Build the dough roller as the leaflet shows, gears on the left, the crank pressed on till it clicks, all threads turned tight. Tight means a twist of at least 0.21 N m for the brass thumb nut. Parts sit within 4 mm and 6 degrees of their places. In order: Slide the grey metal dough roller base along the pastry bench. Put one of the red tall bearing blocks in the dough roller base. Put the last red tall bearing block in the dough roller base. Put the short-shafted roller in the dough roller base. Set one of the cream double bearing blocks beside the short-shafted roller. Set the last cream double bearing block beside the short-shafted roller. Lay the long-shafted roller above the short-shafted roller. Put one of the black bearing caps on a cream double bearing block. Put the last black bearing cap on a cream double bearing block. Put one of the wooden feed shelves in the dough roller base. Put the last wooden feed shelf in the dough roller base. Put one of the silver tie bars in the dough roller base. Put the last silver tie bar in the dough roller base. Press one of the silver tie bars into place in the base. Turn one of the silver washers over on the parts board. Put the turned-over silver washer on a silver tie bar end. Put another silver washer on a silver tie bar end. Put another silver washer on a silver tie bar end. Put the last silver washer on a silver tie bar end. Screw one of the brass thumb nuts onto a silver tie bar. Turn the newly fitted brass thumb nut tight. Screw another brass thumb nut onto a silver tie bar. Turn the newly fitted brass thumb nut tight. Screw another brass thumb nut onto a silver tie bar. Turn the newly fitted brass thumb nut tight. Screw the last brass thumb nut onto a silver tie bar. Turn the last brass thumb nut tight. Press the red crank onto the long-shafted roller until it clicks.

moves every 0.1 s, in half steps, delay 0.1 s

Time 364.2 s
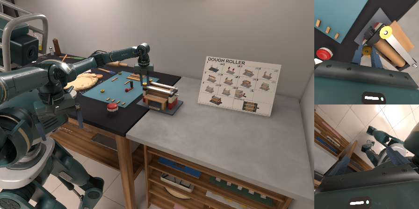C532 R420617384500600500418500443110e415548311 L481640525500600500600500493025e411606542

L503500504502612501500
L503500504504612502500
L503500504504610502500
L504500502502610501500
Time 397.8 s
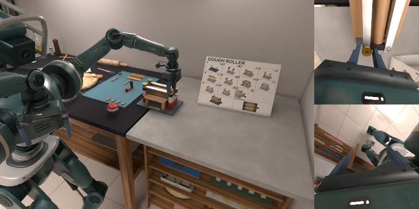C532 R413617375500600500408500461110e393548304 L520640505500600500557500582036e447567507

hold
L500500500499496502500
hold
hold
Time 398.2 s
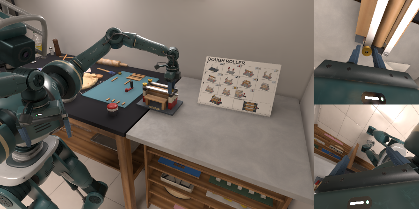C532 R413617375500600500408500461110e393548304 L520640505500600500540500592036e447566506

hold
hold
L500500500500502500464
hold
hold
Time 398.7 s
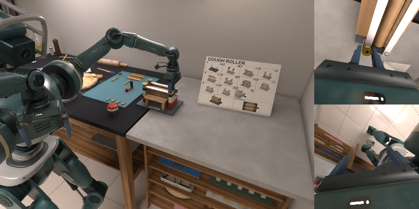C532 R413617375500600500408500461110e393548304 L520640505500600500540500591027e448566505

L498500499
L498500499500524500500
L498500499500566500500e496512516
L499500497500598500500
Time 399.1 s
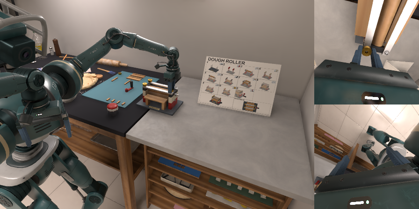C532 R413617375500600500408500461110e393548304 L520640505500600501552500585025e447566506

L499500497498608499500
L499500497498606499500
L499500497500608500500
L499500497499608502500
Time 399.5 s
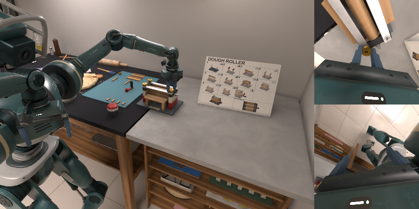C532 R413617375500600500408500461110e393548304 L520640505500600501597500522025e447569509

L499500497499608502500e499518515
L499500497500610500500
L498500499499610502500
L498500499499608502500
